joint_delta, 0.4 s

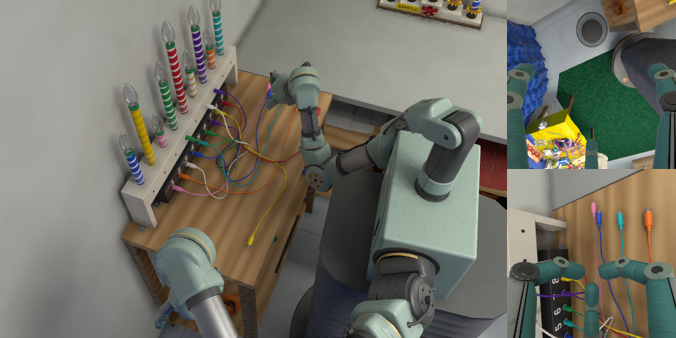R joints 31 3 28 129 38 -151 -119, 460 -462 138, 46 -47 -76, -51 56 -66, 20, tips 0 -17 133, 16 9 133, -15 9 133. L joints 138 58 -111 107 -107 128 -88, 400 332 362, 0 0 -100, 0 -100 0, 142, tips 0 82 147, 71 -41 147, -71 -41 147. Torso joints 327. Base. Camera 192 618 1303, 18 -55 -82, -96 -27 -3

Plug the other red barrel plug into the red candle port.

R436446597506256573609499t500499500i500500500m499501500 L500499500499500500500500 B500500500
